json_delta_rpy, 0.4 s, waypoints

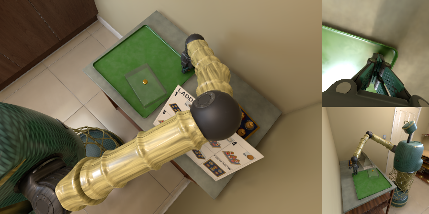R 825 -208 28, 1 0 -100, -10 -99 0, 0. Base. Camera 327 -379 930, 25 15 -96, 63 -78 4

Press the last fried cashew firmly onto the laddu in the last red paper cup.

{"arm": {"position": {"x": -0.5, "y": -0.1, "z": 17.6}, "grip": 0.30}}
